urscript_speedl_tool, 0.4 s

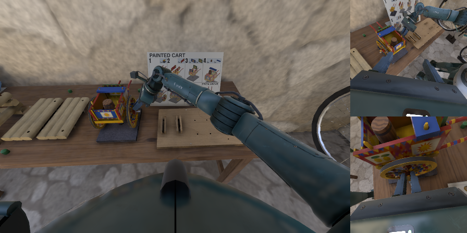R -184 427 449, -64 76 -3, -4 0 100, 12. L -384 171 216, 59 64 49, 63 0 -77, 80. Base. Head 0 48. Camera 544, 0 74 67, 100 0 0

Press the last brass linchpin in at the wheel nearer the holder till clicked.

speedl(in_tool([-0.004, -0.001, 0.007, 0.00, 0.00, 0.00]), a=5) # right
rq_move(255) # right
speedl(in_tool([0.000, 0.000, 0.000, 0.00, 0.00, 0.00]), a=5) # left
rq_move(70) # left
set_base([0.000, 0.000, 0.000])
set_head([0.00, 0.00])
